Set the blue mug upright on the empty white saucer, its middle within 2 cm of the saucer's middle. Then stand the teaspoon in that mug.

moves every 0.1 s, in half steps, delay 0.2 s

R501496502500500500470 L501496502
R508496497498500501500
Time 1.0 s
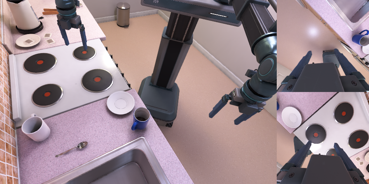C552 R439615403499600501403499525080e457552420 L591615317500600500403500524080e597552341

R516496492495500503500
R534496479491498508500
R554494466486496512500
R573492451481496515500
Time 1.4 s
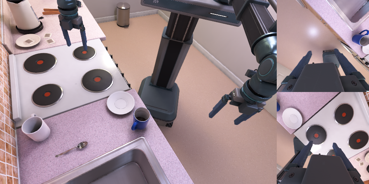C552 R441615401498600498403498525063e459552420 L591615317500600500403500523080e596552341

R584488443477496516500
R591484438472496516500
R591480438471496515500
R591476438470494513500
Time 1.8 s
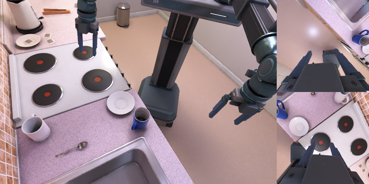C552 R457614390487598484403491522050e477552420 L591615317500600500403500524080e596552341

R591472438471494510500
R591470438470494509500
R589466439468494507500
R589464439469492504500
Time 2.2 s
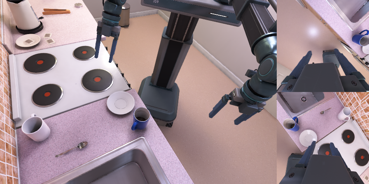C552 R476609377479591463403486521050e499552421 L591615317500600500403500524080e596552341

R589460439468492503500
R589458439468492500500
R590456441468492500500
R590452441467492498500
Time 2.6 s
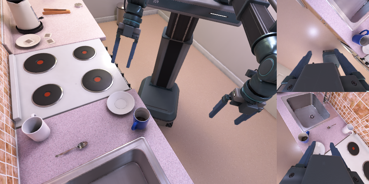C552 R495602363479579443403488519050e515552422 L591615317500600500403500523080e596552341

R590450444469492497500
R585450447471492496500
R580452450472494495500
R566458458477494494500
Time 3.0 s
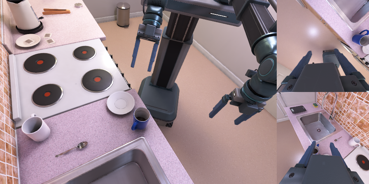C552 R514593350483564425401493516050e529552421 L592615317500600500403500523080e596552341

R552464467479494495500
R539472479485496496500
R525480488491498497500
R513488494494498499500
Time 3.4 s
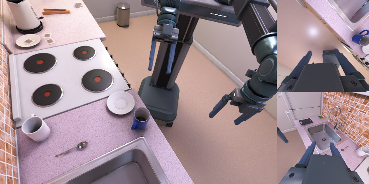C552 R528585341489552415401499512050e538552419 L592615317500600500403500523080e596552341

R504494499
hold
hold
hold
hold
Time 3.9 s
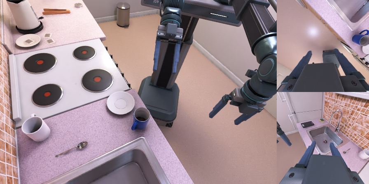C552 R530583340490550414401500511050e540552418 L592615317500600500403500523080e596552341

hold
R499496506
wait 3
R501498502
R501502502 L501502502
R501510502e499514498 L501510502e500514500
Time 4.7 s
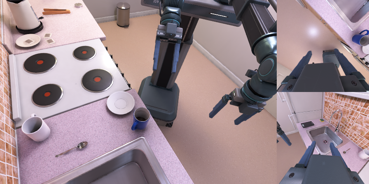C552 R530583340490550414401500511050e539552419 L592615317500600500403500523080e596552341

R499520503e499524498 L499520503e500524500
R499530503e499534498 L499530503e500534500
R499540503e499540498 L499538503e500540500
R501546502e499544496 L501546502e500544500
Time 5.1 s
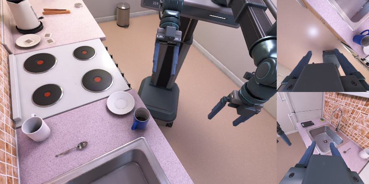C552 R530587340490550414401500511050e539555419 L592618317500600500403500523080e596555341

R501554502e499544496 L501554502e500544500
R501554502e499544496 L501556502e500544500
R499552503e499544496 L499556503e500544500
R501546504e499544498 L499554503e500544500
